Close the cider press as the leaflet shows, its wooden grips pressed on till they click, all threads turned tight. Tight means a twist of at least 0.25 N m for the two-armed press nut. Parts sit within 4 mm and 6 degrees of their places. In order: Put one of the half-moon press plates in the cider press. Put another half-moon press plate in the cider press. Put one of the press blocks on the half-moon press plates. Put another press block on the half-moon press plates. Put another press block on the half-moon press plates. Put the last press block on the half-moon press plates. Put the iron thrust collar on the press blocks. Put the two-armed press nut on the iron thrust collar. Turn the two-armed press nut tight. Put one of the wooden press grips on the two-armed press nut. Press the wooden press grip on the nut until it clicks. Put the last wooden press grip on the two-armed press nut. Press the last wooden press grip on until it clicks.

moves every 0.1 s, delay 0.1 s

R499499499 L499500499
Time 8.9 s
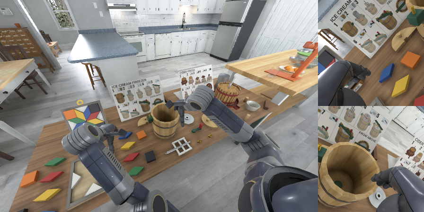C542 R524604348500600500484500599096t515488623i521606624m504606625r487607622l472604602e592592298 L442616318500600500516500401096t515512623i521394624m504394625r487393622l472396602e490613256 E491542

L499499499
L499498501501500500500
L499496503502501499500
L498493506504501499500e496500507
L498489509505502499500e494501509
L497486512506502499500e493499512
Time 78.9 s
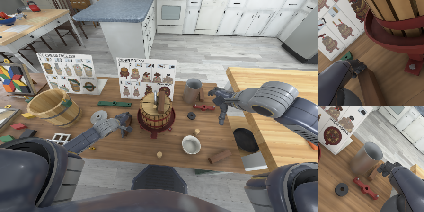C554 R561598319500600500500500600096t515467609i521627609m505627611r487628607l470623586e626558247 L444658325501600500485500401096t515527615i521381617m504382619r487384616l472391599e385598243 E505554

Lt500498499i500506502
Lt500494502i500506504m500501500r500502501l499500500
L500500499t500492504i500505503m500503501
Lt500491504i500508504m500505502r500503501l500502502
Li500511505m500507503
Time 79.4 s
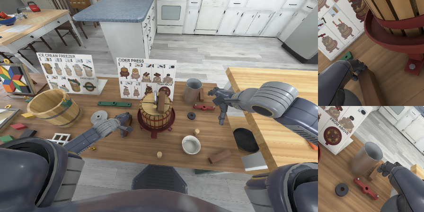C554 R561598319500600500500500600096t515467609i521627609m505627611r487628607l470623586e626558247 L444658325501600500485500401096t516525616i521382617m504383619r488389619l471392599e385598242 E505554

L500496500t499494502i500513506m500508503r500502501
L501487500t498495502i500515507m500510503
L502476501500499500500
L504468501t496493502i500516506
L508462502t497491503m500510502
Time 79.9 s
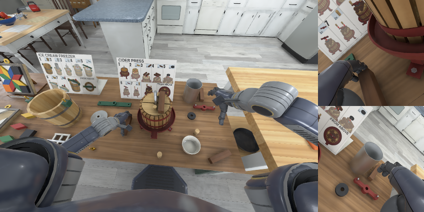C554 R561598319500600500500500600096t515467609i521627609m505627611r487628607l470623586e626558247 L445653325501600499485499401096t516523617i521381618m504383620r488391620l472395602e384597243 E505554

L512457503501499500500
L515454504t498489503i499517506e500497531
L517453505500499500500t498488504m500511502e501495540
L518453506500498500500e504493547
L518453506e507490550
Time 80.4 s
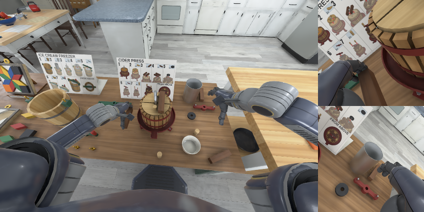C554 R561598319500600500500500600096t515467609i521627609m505627611r487628607l470623586e626558247 L452630327501600500487500401096t515523617i521382618m504383620r488391620l472395602e384594257 E505554

L519453506500499500500e510485553
L520454506500499500500e513480554
L523456508500498500500e518475556
L527459509e523472555
L533469511500499500500e530474551
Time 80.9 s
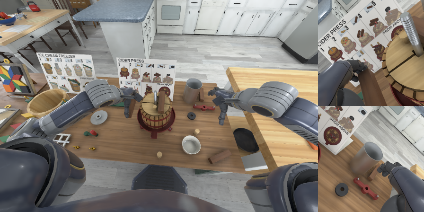C554 R561598319500600500500500600096t515467609i521627609m505627611r487628607l470623586e626558246 L463605331501600500490500400096t515524617i521382618m504383620r488391620l472395602e390585286 E505554

L538483512500499500500e533482543
L536497510e533489532
L529508507
L520514504
L512514501
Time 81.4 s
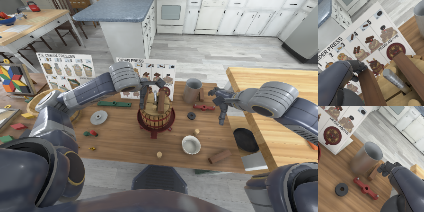C554 R561598319500600500500500600096t515467609i521627609m505627611r487628607l470623586e625557246 L480598337500600500492500400096t515524617i521382618m504383620r488391620l472395602e405577306 E505554

L505510499
hold
L500500499t498489504i499517506m501511503
hold
hold
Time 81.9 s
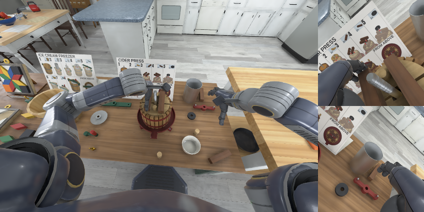C554 R561598319500600500500500600096t515467609i521627609m505627611r487628607l470623586e626557246 L484603338501600500491500400096t515524617i521383618m504384620r488391620l472395602e408579307 E505554

L500501498500499496500
L501503498500499493500t498490503i499516506m501510502
L501505499t498491503i499515506
L500505499500500498500
L499505499
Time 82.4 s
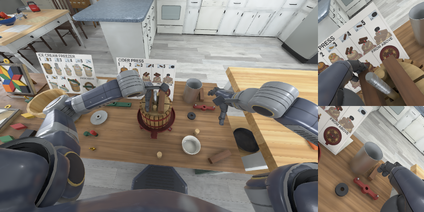C554 R561598319500600500500500600096t515467609i521627609m505627611r487628607l470623586e626557246 L485604337507600500492500400096t515524617i521383618m505384620r488391620l472395602e407582305 E505554

L499504499t498493503i499512504m500507502l500499500
L500502499t498498501i500504502m500502501
Lt500500499i500499499m500499499r500499500
Lt497501498i500498498m500498498r500497499l500498499
Lt500503498i500497498m500497498r500496498l500497498
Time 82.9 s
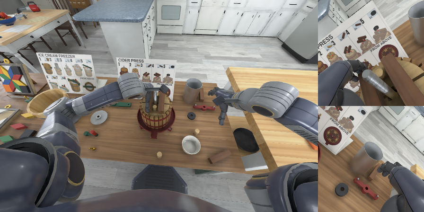C554 R561598319500600500500500600096t515467609i521627609m505627611r487628607l470623586e626557246 L485606337507600500492500400096t514525617i522381617m505382620r488391620l472394601e406584304 E505554

Lt498504497i500496497m500496497r500495497l500496497
Lt500509492i500491492m500490491r500487490l499487489
Lt502506493i500494494m500493493
Lt502503497
Lr500494496l499495495
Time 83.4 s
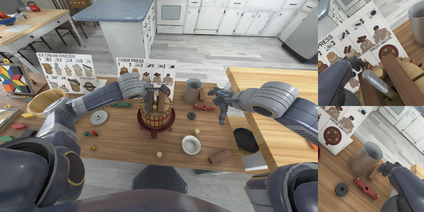C554 R561598319500600500500500600096t515467609i521627609m505627611r487628607l470623586e626557246 L485606337507600500492500400096t514535608i522373610m505373611r487378612l471383592e406584304 E505554

Lt500499501r500496497l499496496
Li499501500
hold
hold
R503505510t500497497i500503498m499503497r500503497l500502497 L499493499
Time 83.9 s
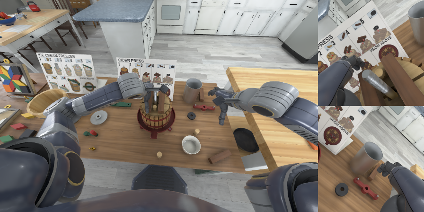C554 R561598319500600500500500600096t515467609i521627609m505627611r487628607l470623586e626557246 L485606337507600500492500400096t515534609i521374609m505372611r487372607l470378587e406584304 E505554

R506510522500501501500 L497487499m499500500
R509514532500502502500m500502498e497509514 L487486500e490491497
R511517538500502503500e498510515 L475487500
R512518542501503504500e495514518 L463488499500501501500
R513519544501504504500e494516520 L456490497500502502500
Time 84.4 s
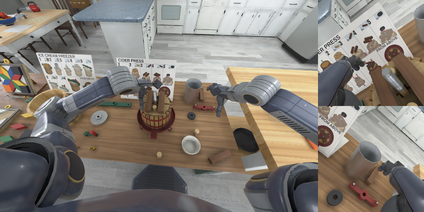C554 R566606334496600499502501600096t515464606i521630607m504630608r487631604l470623586e624561252 L478600337507600500492500400096t515534609i521374609m504372611r487372607l470378587e402581302 E505554

R514520545501504504500e492514523 L453493495500502502500
R514521546501503504500e491513524 L452497493500502502500
R514521546501503504500e489512526 L451499492500503502500
R514520546501504504500 L451500492500503502500
R514520546502504504500 L451500492500502502500
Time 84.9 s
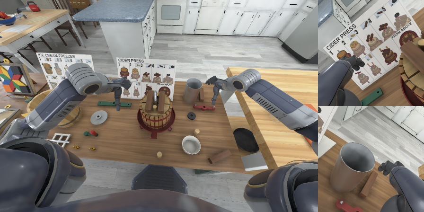C554 R573617359488599500508501600096t515464606i521630607m504630608r487631604l470623586e620568264 L452598335503600500487500401096t515534609i521374609m504372611r487372607l470378587e385583280 E505554

R514521546502504504500 L452500492500502502500
R514521546502504504500e481510530 L455500492500502502500e492507457
R514522546502504504500e478508531 L459501493500502502500e494505462
R513526542502504503500e475511530 L465500494e498504471
R511531536502503503500e473515527 L472500495e500503479
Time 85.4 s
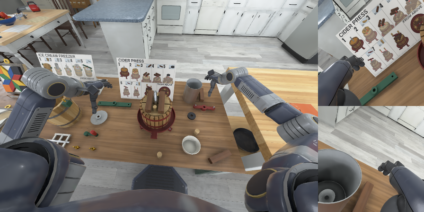C554 R581630385481598502515501599096t515464606i521630607m504630608r487631604l470623586e610575280 L427598331500600500484500401096t515534609i521374609m504372611r487372607l470378587e380588256 E505554

R508534525502502503500e475516521 L485500497
R506533516 L495500498
R503528508501501500500
R501521502501501500500
R501511500
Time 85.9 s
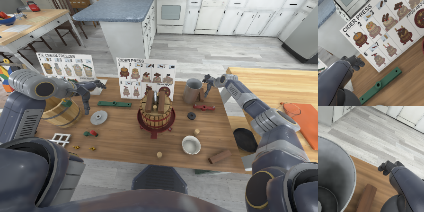C554 R584647395478597503518501598096t515464606i521630607m504630608r487631604l470623586e598582290 L422598330500600500484500401096t515534609i521374609m504372611r487372607l470378587e380589249 E505554

L501499499500501500500
hold
hold
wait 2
R500498499
hold
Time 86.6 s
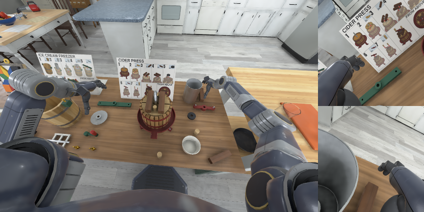C554 R584649395478597504518500598096t515464606i521630607m504630608r487631604l470623586e597584290 L422598330500600500483500401096t515534609i521374609m504372611r487372607l470378587e380589250 E505554

hold
hold
R500511499
R500522499t500503504i500495504m500496504r500496504l501495505
R500524499t500511509i500487510m500488510r500488510l502488511
R500518499t500511509i500487510m500488510r500488510l501489510
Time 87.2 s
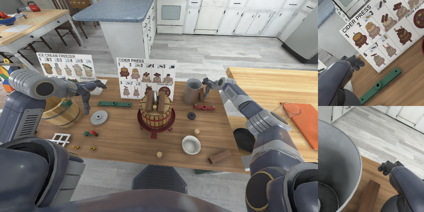C554 R584653396478597504518500598096t515465607i521628608m504629609r487630605l471621588e594586291 L422598330500600500483500401096t515534609i521374609m504372611r487372607l470378587e380589250 E505554

R500510499t500509507i500488509m500487509r500487509l500495504
Rt500506504i500497502m500494504r500494504
Rt500500501i500497501m500499500r500494503l499501499
Rt500500499i500495502m500499499
Rt500502500i500492504m500496501r500497502l499501499
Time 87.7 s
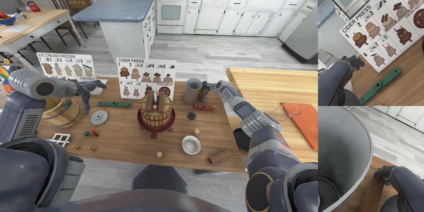C554 R584658396478597504518500598096t515473615i521618617m504618620r487614617l472607600e592588292 L422598330500600500483500401096t515534609i521374609m504372611r487372607l470378587e380589250 E505554

Rt500508503i500491504m500494502r500495503l500499501
Rt500509504i499490504
Rt499508504i499489505m500494503
R500498499t498507503i499487506m500492503
R500490499t497507503i499486506
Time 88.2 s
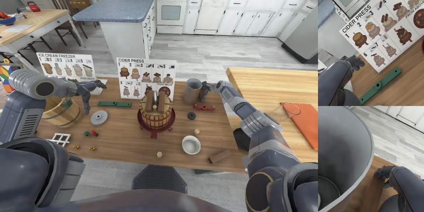C554 R584658396478597504518500598096t516477617i521618618m504618620r487608621l472605602e592588292 L422598330500600500483500401096t515534609i521374609m504372611r487372607l470378587e380589250 E505554

R500480499t498509503i500485506
R501469499500498500500t498511503m500492502e512485499
R501461499500494500500t499516505i500492504m501486505r500497501l500497502e513481500
R500452499500490500500t500513504i499492503m500486504r500498501
R499449499500487500500t501495499i500508496m500503499r500506497l500505496
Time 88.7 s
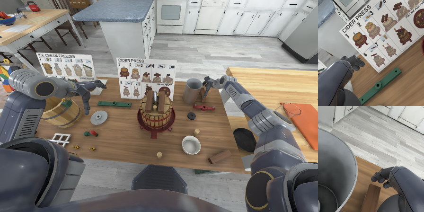C554 R584646396478597504514500599096t514486620i521604624m504609623r487607621l472605602e597583291 L422598330500600500483500401096t515534609i521374609m504372611r487372607l470378587e380589250 E505554

R500447500500484500500t501491498
R500454499500484500500i500509496l499507495
R499474499500490501500l499506496
Rl499503498
Rl499503498
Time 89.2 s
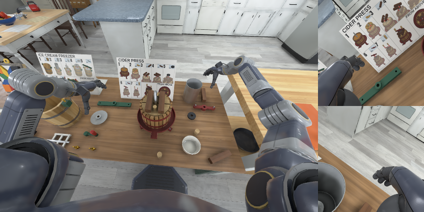C554 R584623396478597498490500599096t515482620i521612621m504612622r487613618l472608599e599574293 L422598330500600500483500401096t515534609i521374609m504372611r487372607l470378587e380589250 E505554

R501501499t500496497i500504497m500504497r500504497l500504497
R503510498500504500500t500490494i500513491m500511492r500512491l500508493
R504522497500509500500t500483488i500514489m500514489r500516487l499511490
R506531497500513500500t499487490i500513490
R507535497500515500500t500494493m500508493r500507494
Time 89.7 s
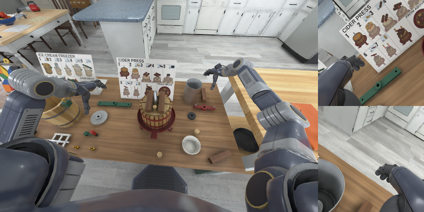C554 R585628395477597499496500600096t515471614i521623613m504622615r487624610l471618591e599576292 L422598330500600500483500401096t515534609i521374609m504372611r487372607l470378587e380589250 E505554

R506535497500513500500t500498497m500505497l499504495
R504532498500510500500m500503498l499504495
R502526499e493508502
R501520499l499503496
R501510498
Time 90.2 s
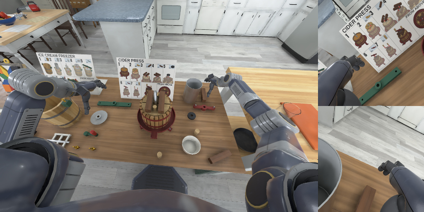C554 R588645395477597503516500599096t515464606i521630607m504630608r487631604l470623586e598583290 L422598330500600500483500401096t515534609i521374609m504372611r487372607l470378587e380589250 E505554

R500502498
R500499499
hold
R500501499
R500510499500501500500
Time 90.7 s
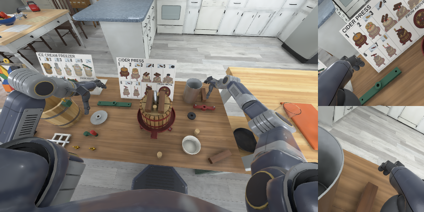C554 R588648395478597503516500599096t515464606i521630607m504631608r487631604l470623586e597584290 L422598330500600500483500401096t515534609i521374609m504372611r487372607l470378587e380589250 E505554

R499520499t500504504i500495504m500496504r500496504l501495505
R499523499t500511509i500487510m500488510r500488510l502488511
R500518499t500512509i500488510m500488510r500488510l501489510
R500509498t500509507i500488509m500487509r500488509l500495504
R500503498i500494504m500494504r500495504
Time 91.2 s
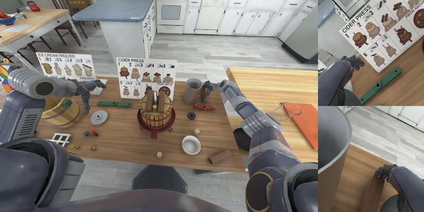C554 R588658395477597503517501599096t515473614i521619617m504619618r487620614l472609599e592588292 L422598330500600500483500401096t515534609i521374609m504372611r487372607l470378587e380589250 E505554

Rt500497499i500497502m500499500r500493504l499500500
Rt500501499i500494502m500498499
R500501498500500499500t500503500
Rt499509504i500492503m500495502r500496502l500499500
Rt498508504i499491504m500494503
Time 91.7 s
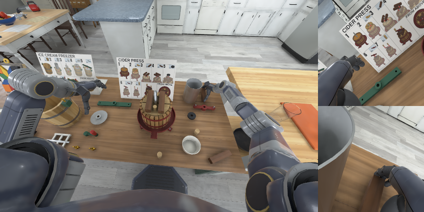C554 R588658395478598504517500599096t516474615i521617618m504617619r487611619l472606601e592588292 L422598330500600500483500401096t515534609i521374609m504372611r487372607l470378587e380589250 E505554

Rt498507503m500493503
R500498500t498506502i499488505m500492502r500499501
R500490500t497506502i500486506m500490503
R500479499
R500468499501498500500t497507502i500484506m501489503
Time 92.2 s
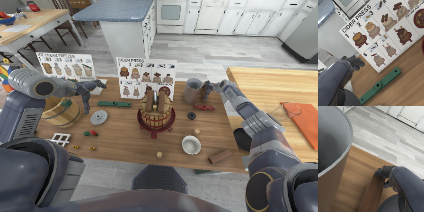C554 R588654395478598504517500599096t516477617i522618618m504617620r487608621l473602603e594587290 L422598330500600500483500401096t515534609i521374609m504372611r487372607l470378587e380589250 E505554

R500461498500495500500t498509503i499484506e512483499
R500453499500490500500e511478502
R500449499500487500500t498511504i499484506m500489503e508478506
R500447500500484501500e503477508
R499446499500482501500
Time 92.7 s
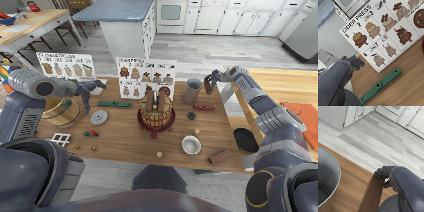C554 R588630395478598500497500600096t515476617i522617618m504617620r487608621l473602603e600576291 L422598330500600500483500401096t515534609i521374609m504372611r487372607l470378587e380589250 E505554

R494447497500481500500
R487450495500481500500t499510503
R477456490500482500500t499509503i499486505m501490502
R467463486500482500500m501491502
R460473483500482500500t498508502e499491503
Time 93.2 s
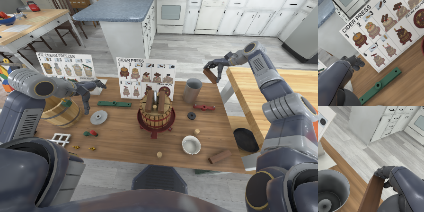C554 R580607392479598493466500594096t516476617i522617618m504617620r487608621l473603603e599567295 L422598330500600500483500401096t515534609i521374609m504372611r487372607l470378587e380589250 E505554

R455481482499482500500m500490502e496494504
R453486481499481500500e494497504
R452487481500481501500t497510504i499483507m500488503e492499507
R453487481500482501500t497511504i499482507e490498509
R453487481500482500500e488496510
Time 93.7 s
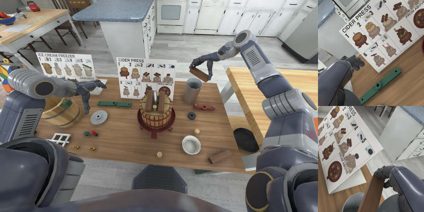C554 R556597382483598486436500577096t516476617i521617618m504617620r487608621l473603603e598564296 L422598330500600500483500401096t515534609i521374609m504372611r487372607l470378587e380589250 E505554

R453487480500482500500t498511503i499485505m501490502e486496511
R452488479499481500500t498508502i499486505m501491502e483497511
R453489478500481500500t498506502i499487505e482497512
R454490477500482501500i499486505e482497512
R455491476500482501500t498507502i499484506m501489503e481498511
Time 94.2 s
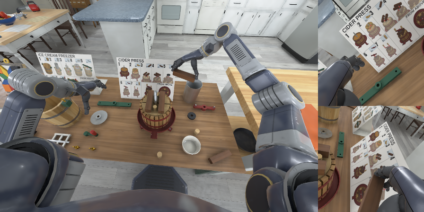C554 R530591371489598481413500550096t515476617i522618618m504617620r487608621l473603603e591563302 L422598330500600500483500401096t515534609i521374609m504372611r487372607l470378587e380589250 E505554

R455493474500482500500t498507502i499485506e479497512
R456495471500482500500
R457498469500483500500t498506502
R459500469500486500500
R463503470500489500500t498504501i498486505
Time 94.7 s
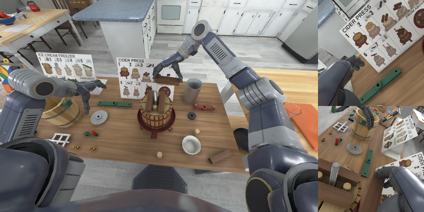C554 R506589356496598479402500519096t516476617i522617618m505617620r487608621l473603603e581562307 L422598330500600500483500401096t515534609i521374609m504372611r487372607l470378587e380589250 E505554

R471508473499492501500m501490502e490506503
R479512478499495501500t498503500
R489513485
R496512491t497507502i499484506m501489502
R499507495t497510504i499482507m501488503
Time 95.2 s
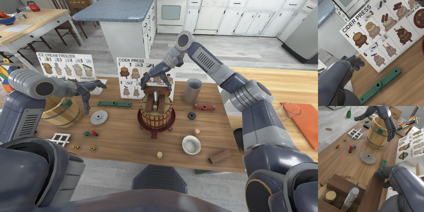C554 R494595345498598478400500508096t516476617i521617618m504617620r487608621l473603603e576566308 L422598330500600500483500401096t515534609i521374609m504372611r487372607l470378587e380589250 E505554

hold
Rt497511504
Ri499483506
Rt498509503i499485505m501491502
Rt499505501i498486505
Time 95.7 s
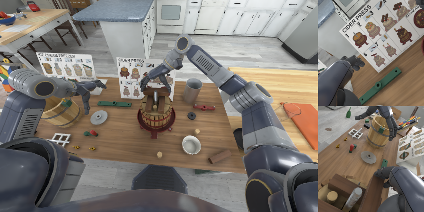C554 R493596344498597478400500508096t515476617i522617619m505616621r487608621l473604603e576568308 L422598330500600500483500401096t515534609i521374609m504372611r487372607l470378587e380589250 E505554

R502499499t499503500i498488504m501492501
R502500499t498502500m500491502
R502500499t497504501i499485506m500490503
Rt497509504i499482507m501488503
Rt498511504
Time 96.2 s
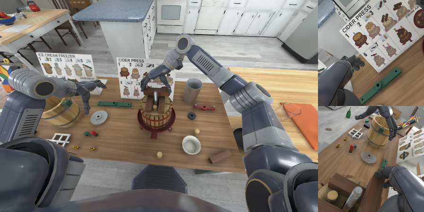C554 R493596344498597478400500508096t516476617i521617618m504617621r487608621l472604602e576568308 L422598330500600500483500401096t515534609i521374609m504372611r487372607l470378587e380589250 E505554

hold
R501500498t498510503i499484505m501489502
R501501497501501500500t498506502i499486505m501491502
R501503497t498503501i499487505m501492502
R502505498t498503500m501491502
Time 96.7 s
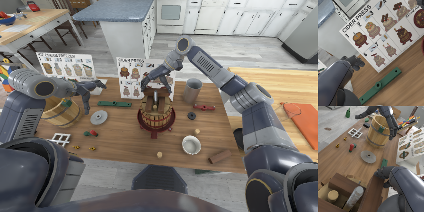C554 R493597344498598478400500509096t516476617i522617619m505616621r487608621l472604602e577568308 L422598330500600500483500401096t515534609i521374609m504372611r487372607l470378587e380589250 E505554

R502504498t502501501i499494503m500495501l500501500
Rt500501500i500499500m499500500
Rt500499499i500501499m500502499r500502499
R500499499t496498498i500502498m500503498r500503498l500502499
Rt499496497i500503497m501503497r500505497l500504498
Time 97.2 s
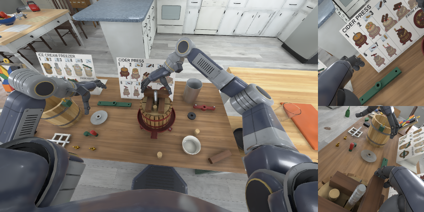C554 R494598344498598479400500509096t517474616i522619617m504618620r487609621l472605602e578570307 L422598330500600500483500401096t515534609i521374609m504372611r487372607l470378587e380589250 E505554

Rt498494495i500507494m500506494r500508495l500510492
Rt500494494i500509493m500509492r500516489l499513489
Ri500506495
Ri500502498m500503497r500509493
Rl499505495
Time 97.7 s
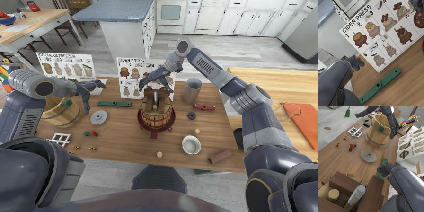C554 R494598344498598479400500509096t515466609i522628610m504628611r487626609l471619591e577569307 L422598330500600500483500401096t515534609i521374609m504372611r487372607l470378587e380589250 E505554

hold
hold
R501493499
R502486498
R504477496
R509471492e507485500
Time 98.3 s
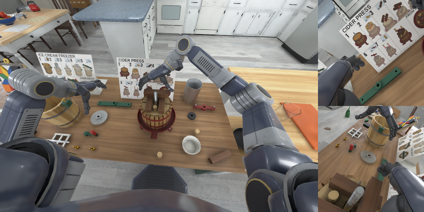C554 R494595344498598479400500509096t515466608i522627610m504628611r487628607l470622587e577568308 L422598330500600500483500401096t515534609i521374609m504372611r487372607l470378587e380589250 E505554

R521473484500499500500e519487494
R532479476501497500500t500498497i499502497m500503497r500503497l499503496
R540487471502496500500
R543495468502495500500t500498498i500502498
R543500467502495500500e536511473
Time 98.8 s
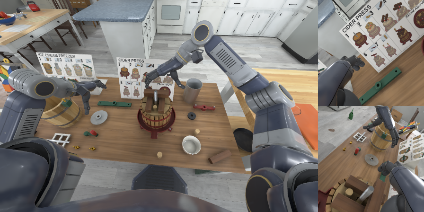C554 R506584335499598481400500506096t515464606i521629607m504630609r487630605l470623586e589565303 L422598330500600500483500401096t515534609i521374609m504372611r487372607l470378587e380589250 E505554

R542503467502494500500e534510471
R542507468502494500500
R542511468502494500500
R541516469502494500500
R539521470502494500500e521523460
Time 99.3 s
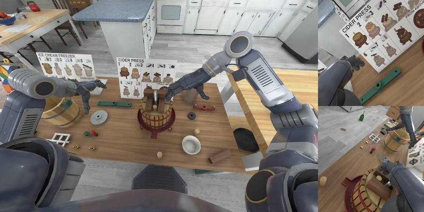C554 R529586318500599485400499496096t515464606i521630607m504631608r487631604l470623586e606573286 L422598330500600500483500401096t515534609i521374609m504372611r487372607l470378587e380589250 E505554

R537526472502494500500e518520458
R535529473502494499500e519512455
R533532474503494500500e516511452
R532534475503494500500e514507451
R531535476502494500500e508509453
